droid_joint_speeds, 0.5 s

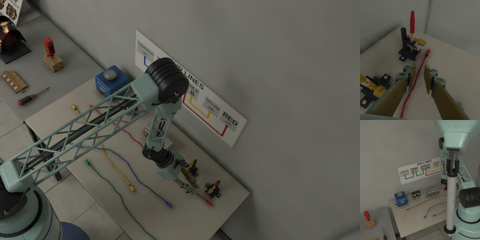R joints 13 66 121 50 -50 7, 706 -357 869, 27 -66 -70, -93 -38 0, 26. Torso joints 332. Base. Camera 46 -584 2455, 48 29 -83, 68 -72 14

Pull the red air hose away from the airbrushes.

[0.03, 0.03, -0.04, -0.02, 0.00, -0.01, 0.85, 0.000, 0.000, 0.000, 0.000]
